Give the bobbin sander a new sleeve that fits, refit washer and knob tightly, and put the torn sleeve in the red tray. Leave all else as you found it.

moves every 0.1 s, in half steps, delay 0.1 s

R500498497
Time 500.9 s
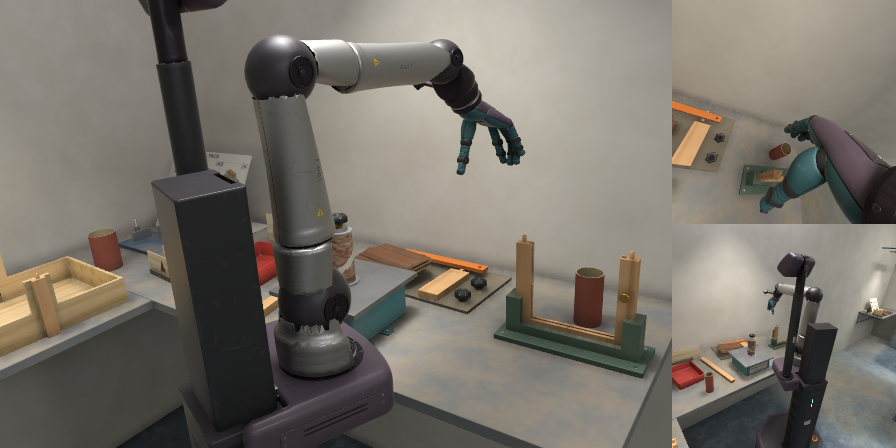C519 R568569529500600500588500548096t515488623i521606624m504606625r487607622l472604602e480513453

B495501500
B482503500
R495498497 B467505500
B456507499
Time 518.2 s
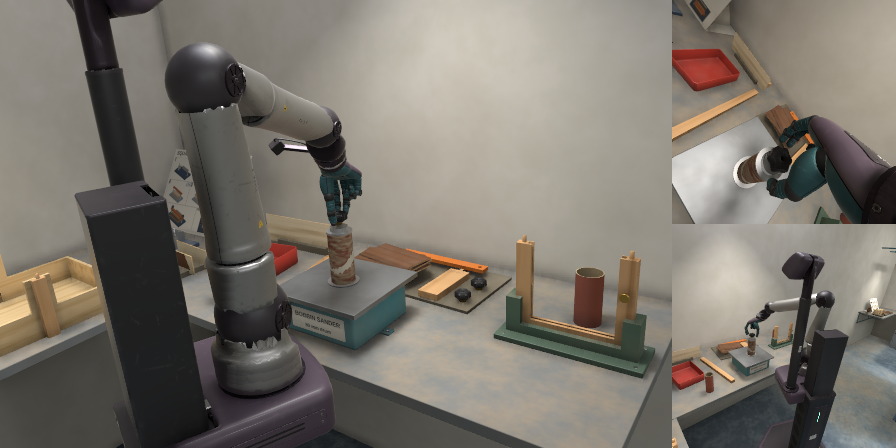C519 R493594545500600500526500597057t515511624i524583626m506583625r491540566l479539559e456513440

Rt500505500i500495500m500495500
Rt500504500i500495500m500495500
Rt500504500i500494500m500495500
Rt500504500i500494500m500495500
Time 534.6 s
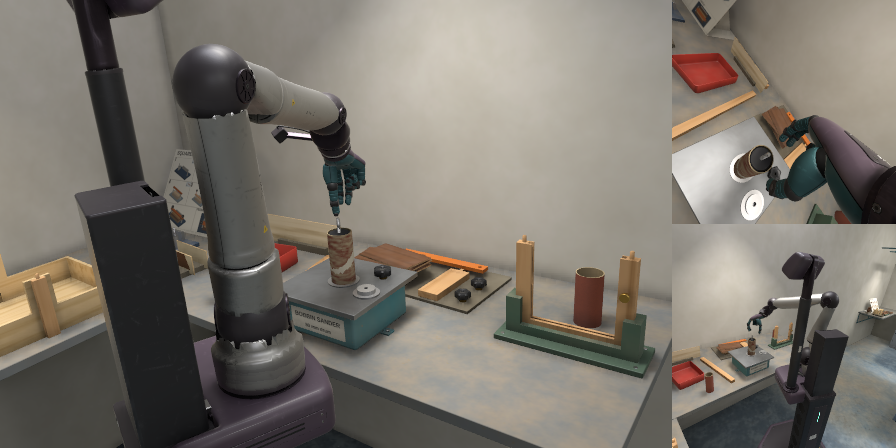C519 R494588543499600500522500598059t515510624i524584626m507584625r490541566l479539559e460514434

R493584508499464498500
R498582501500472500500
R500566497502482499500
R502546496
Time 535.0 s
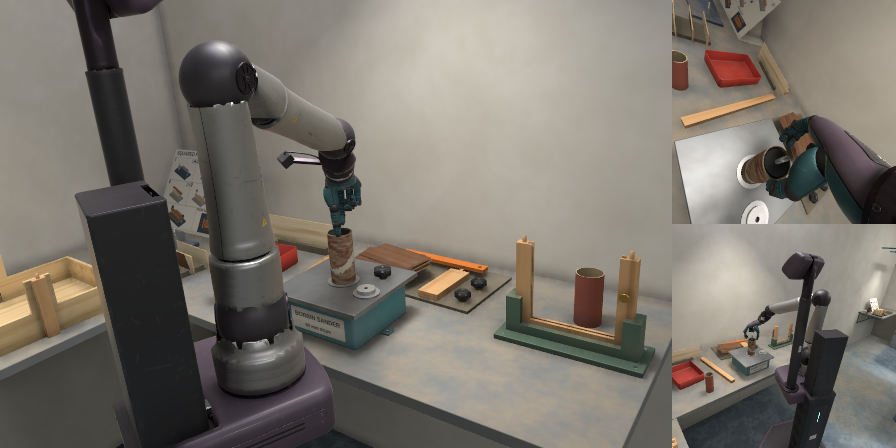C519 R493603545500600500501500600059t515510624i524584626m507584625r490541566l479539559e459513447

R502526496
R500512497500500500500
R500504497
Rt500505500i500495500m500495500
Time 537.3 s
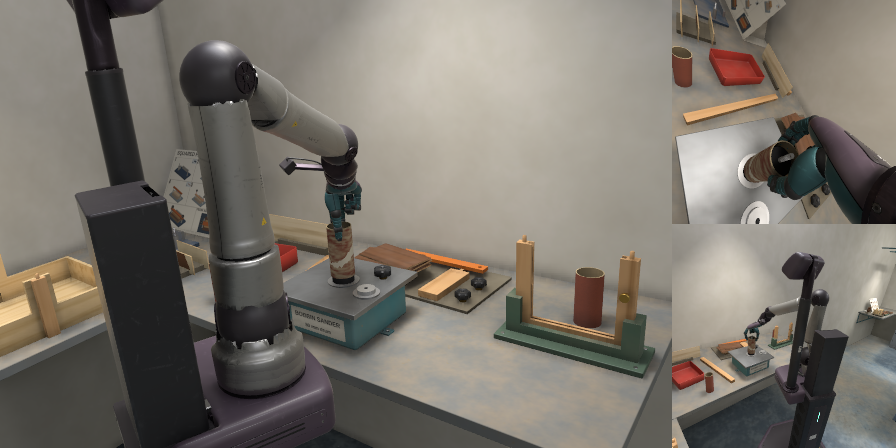C519 R493601545500600500500500600048t515515624i524577625m507578625r490541557l478541552e459513446

R500408497
R502406499
R500404497
R500402497
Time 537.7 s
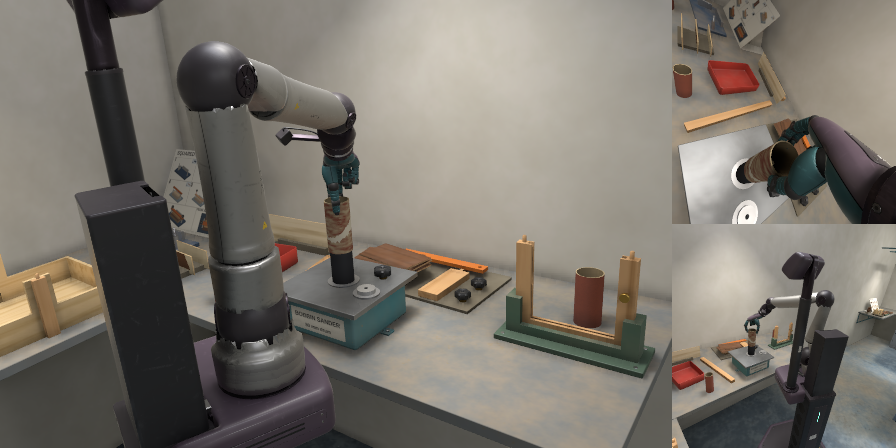C519 R493584545500600500500500600048t515515625i524577625m507578625r490542556l478542551e460513439

R500402497500502500500
R492418509500504500500
R480444523
R460478549500506500500
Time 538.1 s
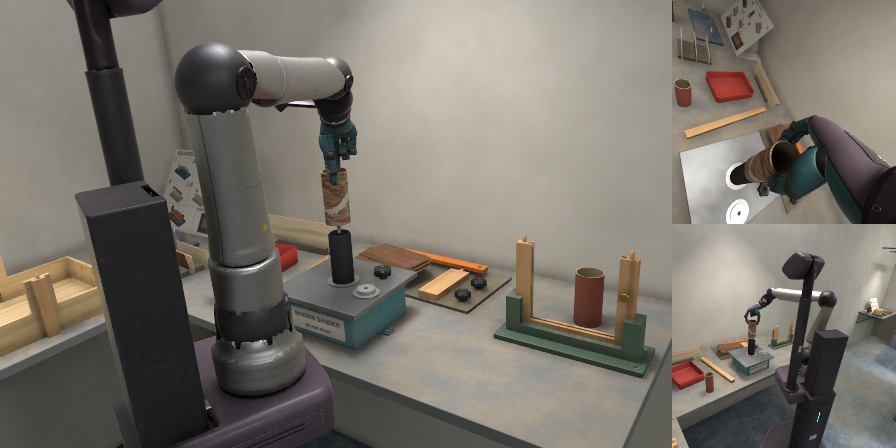C519 R492569546500600500502500600048t515515625i524577625m507578625r490542556l478542551e460513438

R442508574500506500500
R430532591500508500500
R425546598500508500500
R420554599500508500500
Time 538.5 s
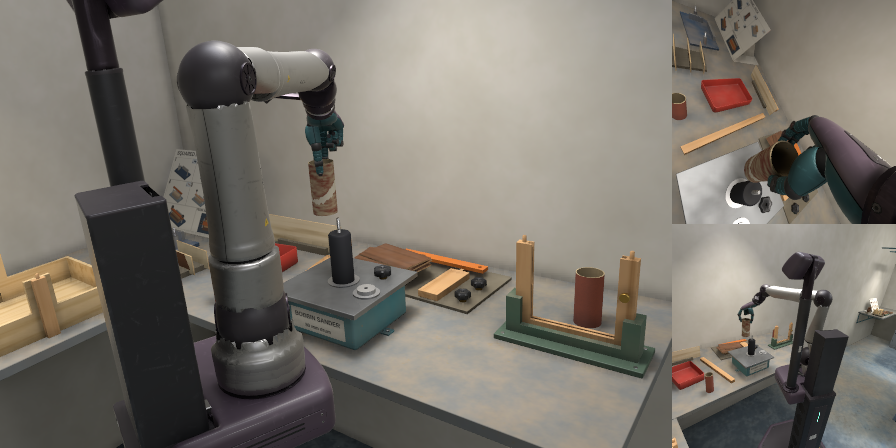C519 R485569556500600500505500600048t515515625i524577625m507578625r490542556l478542551e459513445

R420558599503508500500e472508591
R422558598503508500500
R422558598503508500500
R422558598502508499500
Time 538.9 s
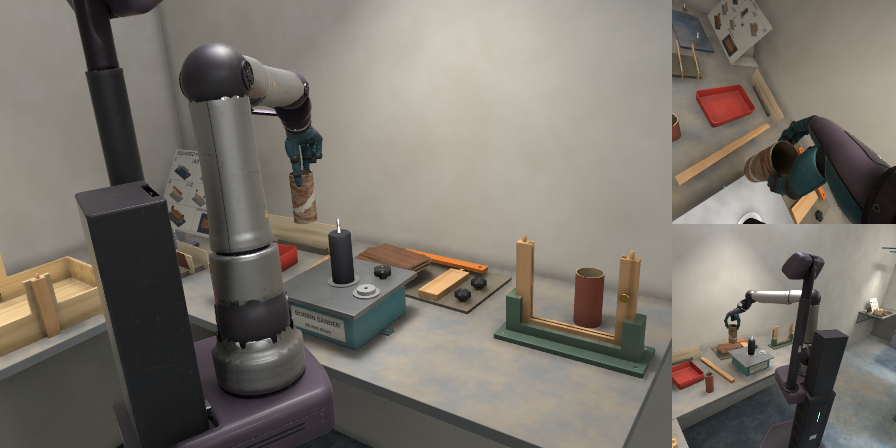C519 R472579573500600499510501600048t515515625i524577625m507578625r490542556l478542551e456514460

R422560598500508500500
R422560598500508500500
R422560598501510502500
R422560598503510500500
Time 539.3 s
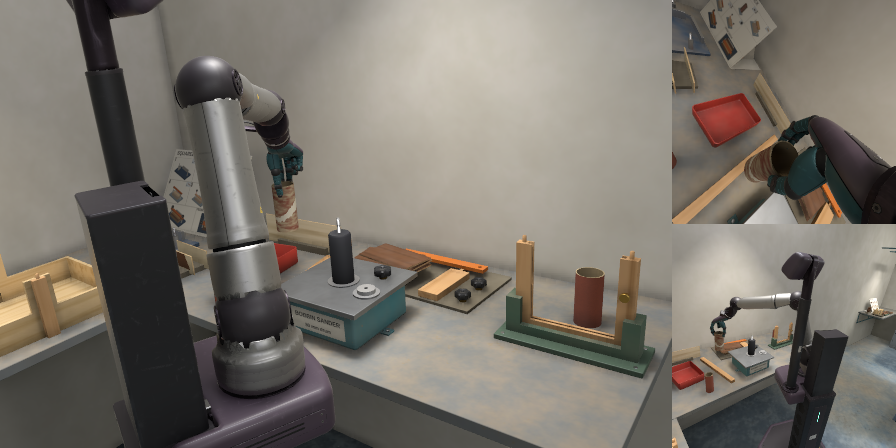C519 R457590593500600499515501599048t515515625i524577625m507578625r490542556l478542551e447520481

R422560598503508500500
R423560596502508499500
R425564595502508499500
R430568589500508500500
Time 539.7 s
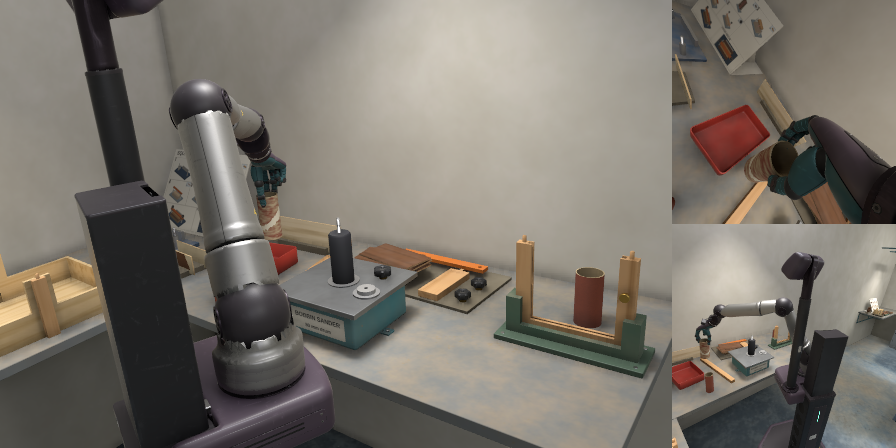C519 R444601609500600499520501598048t515515625i524577625m507578625r490542556l478542551e438531497

R436570581503508500500e452588581
R452564561501506502500
R465554540503504500500
R482536519
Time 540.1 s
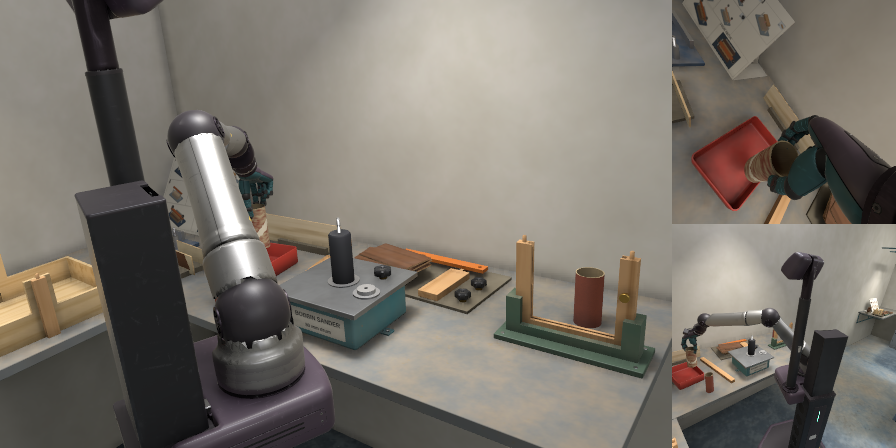C519 R435611622500600499524501597048t515515625i524577625m507578625r490542556l478542551e433542507

R492518506503502500500
hold
Rt502517497r500501499
hold
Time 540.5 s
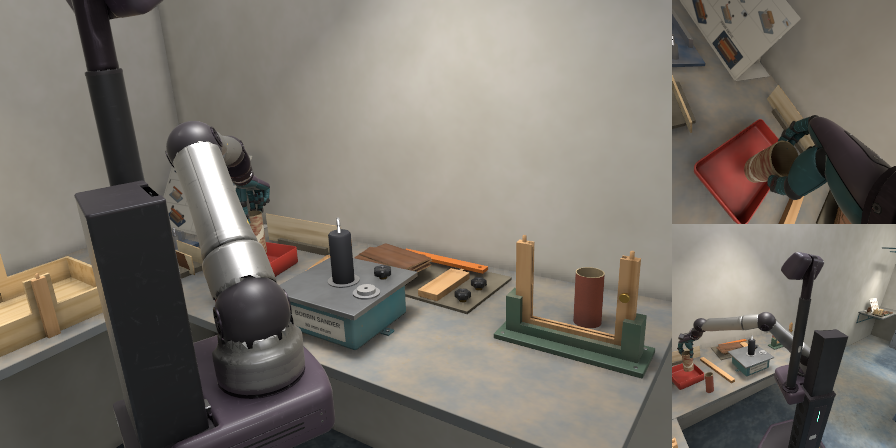C519 R433616625500600500525500597048t515515625i524577625m507578625r490542556l478542551e431545510

hold
R500522497
R500546497
R500568497
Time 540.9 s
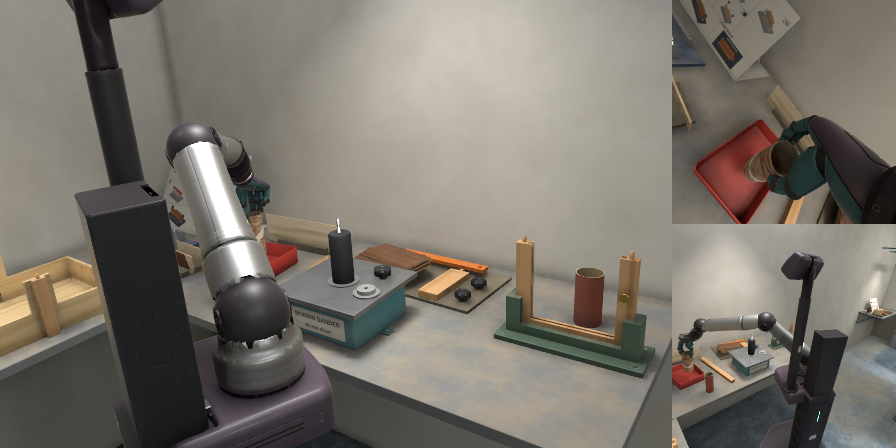C519 R433616625500600500525500597048t516515624i524577625m507578625r490543556l478542551e431546510

R500574497
R500562497500500500500
R500544497
R500522497
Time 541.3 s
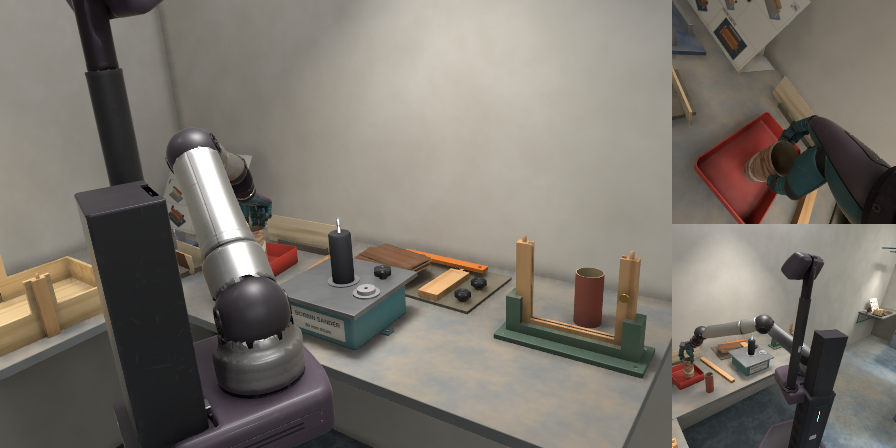C519 R433629625500600500525500597048t516515624i524577625m507578625r490543556l478542551e430550512

R500510497
hold
hold
hold
hold
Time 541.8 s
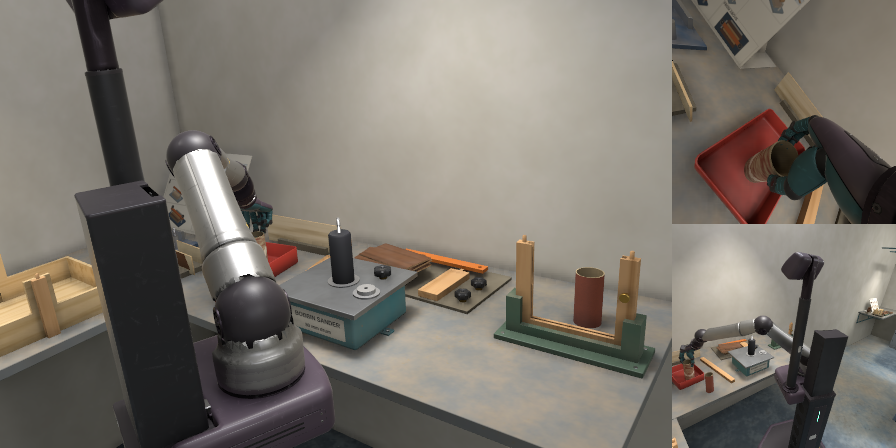C519 R433631625500600500525500597049t516514624i524577625m506578625r490543556l478542551e429550513

Rt500508499i500496499m499496499
Rt500500501i500499500m500499500
Rt500498500i500502500m500502500
Rt500496500i500504500m500504500
Rt500495499i500508500m500507500r500499502l500499501
Rt499496500r500497503l500498504
Rt499498500i500503500m500503500r500498506l500499503
Rr500499504l501499505
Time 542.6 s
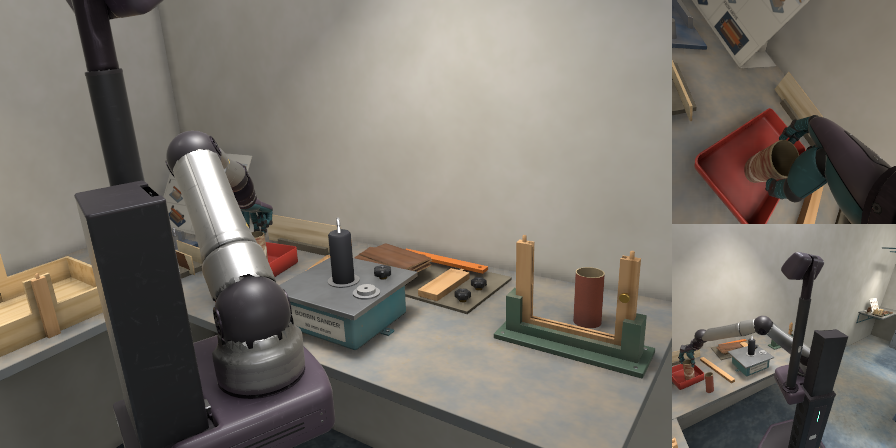C519 R433631624500600500525500597062t516508624i524585625m507585625r490541558l478540554e429550513

Rl501499504
Rr500500502l501499504
Rr500500502l500500502
Rr500500502l500500502
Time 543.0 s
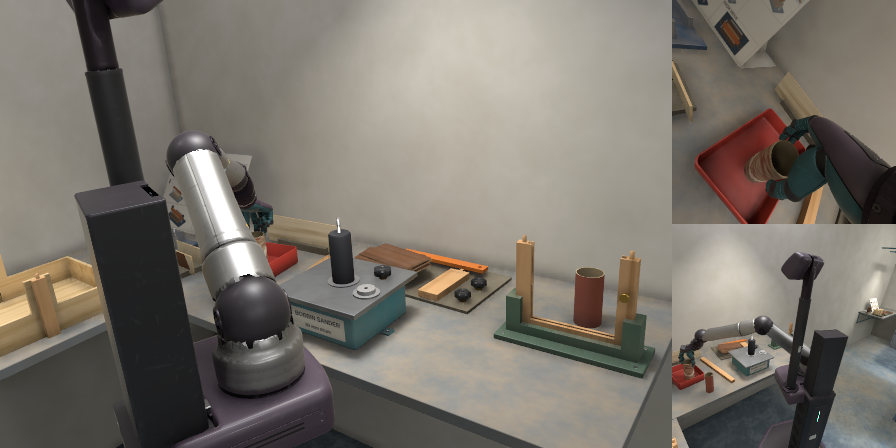C519 R433631624500600500525500597062t515508624i524585625m506585625r490540563l479539559e429550513

Rr500500502l500500501
Rr500500502
R502494499t500494500i499506500m500506500r500500502
R502474499t500492500i499508500m500508500
R503452498
R512436496500506500500
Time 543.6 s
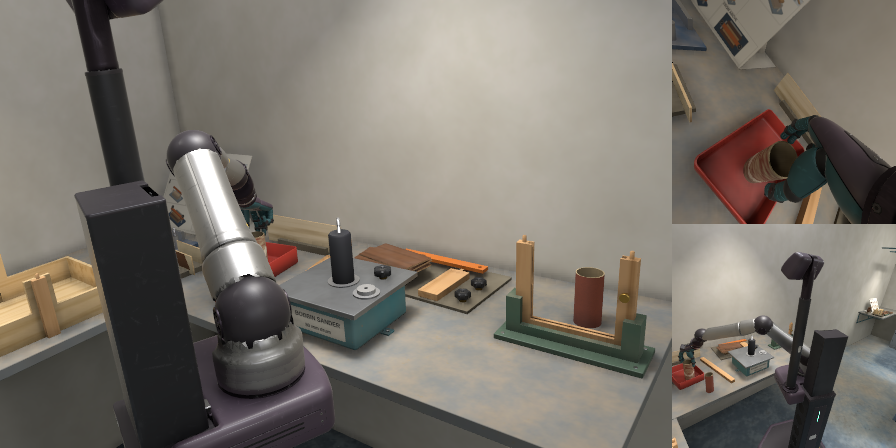C519 R433628625500600500525500597076t515501624i523592625m507592625r490540566l479539560e430549512

R528432490500510500500
R563442483500518500500
R595456475500524500500
R622472470500530500500
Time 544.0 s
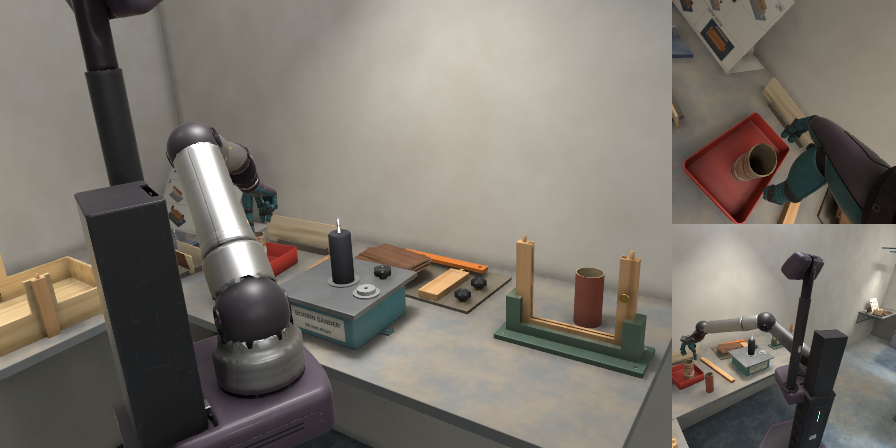C519 R439619623500600500532500595078t515500624i523593625m507593625r490540566l479539560e431546510

R632482467500532500500
R638490465500532500500
R641492465500532500500e524488499
R639496464500532500500
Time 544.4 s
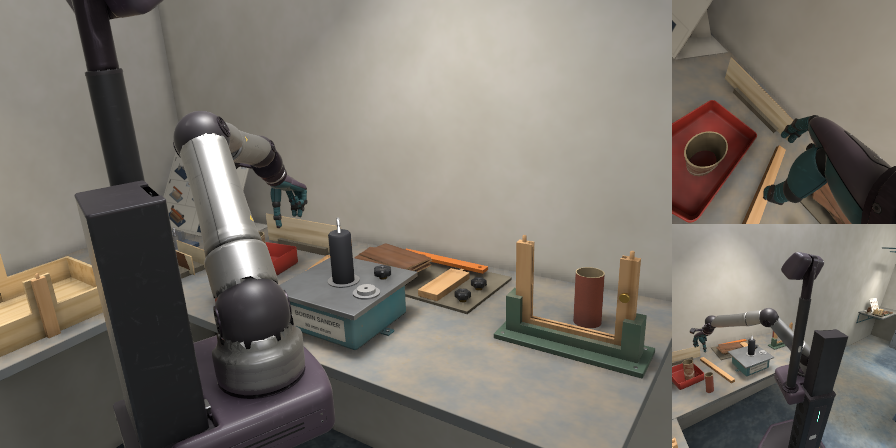C519 R464616617500600500550500587078t515500624i523593625m507593625r490540566l479539560e437540507

R639496464499532498500
R638496462499532498500
R638496462500532500500
R639496459500532500500
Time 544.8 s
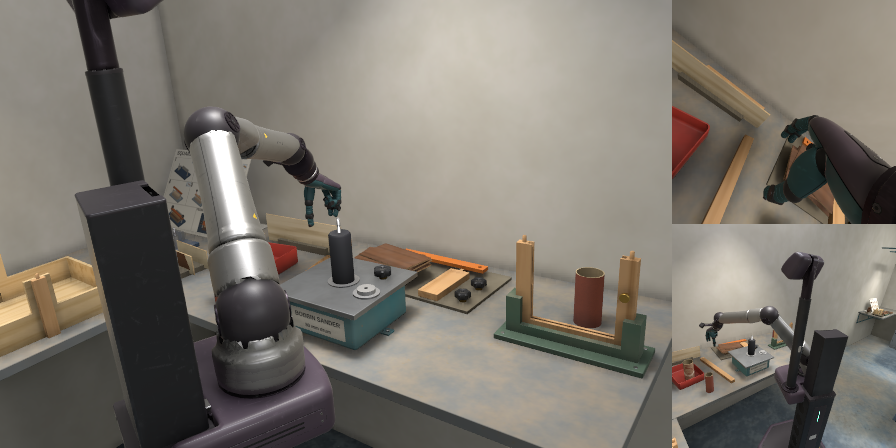C519 R487616611500600500565500576078t515500624i523593625m507593625r490540566l479539560e442539508

R636496456500532500500
R635496452500532500500
R634496447500532500500
R632496444500532500500
